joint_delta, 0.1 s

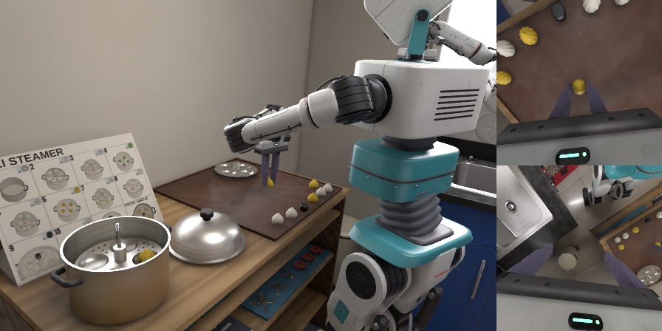R joints 146 76 -108 118 -59 115 -112, 300 -351 396, 0 0 -100, 34 94 0, 128. L joints 60 29 -70 90 64 -94 63, 481 133 63, 0 0 -100, -12 99 0, 33. Torso joints 397. Base. Camera -519 868 558, 80 -51 -33, -52 -85 5

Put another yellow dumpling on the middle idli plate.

R501499501499501501501500 L499597514600534487512497 B500500500
